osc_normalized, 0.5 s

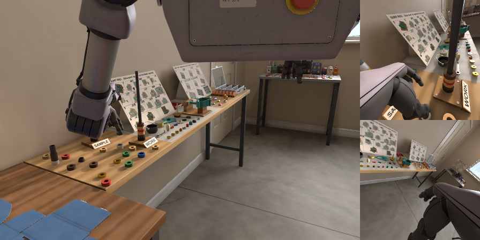R 465 -290 305, 0 0 -100, 100 0 0, 96, tips 15 -12 123, 26 105 124, 5 106 125, -16 106 122, -40 102 103. L 575 390 77, 6 -37 -93, -96 -27 4, 27, tips 15 -17 124, 23 -75 126, 5 -44 71, -11 -40 63, -27 -38 57. Base. Camera -470 116 445, 95 1 -30, 0 -100 -2

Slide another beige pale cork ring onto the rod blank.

[0.000, 0.000, 0.000, 0.000, 0.000, 0.000, -1.00, 0.000, 0.000, 0.000, 0.000, 0.000, 0.000, 0.000, 0.000, 0.000, 0.000, 0.000, 0.000, 0.000, 0.000, 0.000, -0.314, 0.373, -0.120, 0.003, 0.001, 0.117, 0.27, 0.000, 0.009, 0.000, 0.002, -0.012, 0.001, 0.000, 0.001, 0.011, 0.001, -0.001, 0.007, 0.001, -0.001, 0.008, 0.000, 0.000, 0.000]
